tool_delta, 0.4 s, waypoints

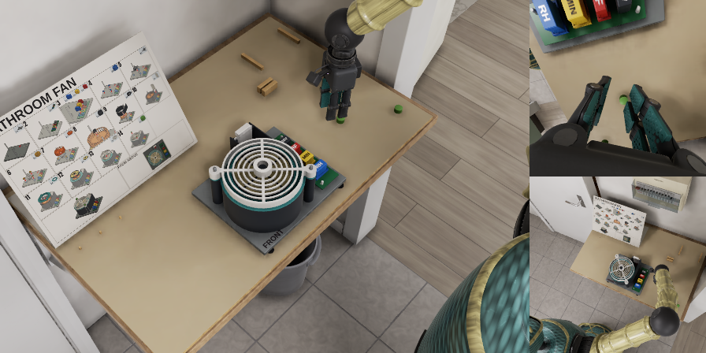R 165 1054 995, -1 100 -1, -28 0 96, 33. Base. Camera 2008, 0 80 60, 100 0 0

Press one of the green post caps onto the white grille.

R462527549499500500500
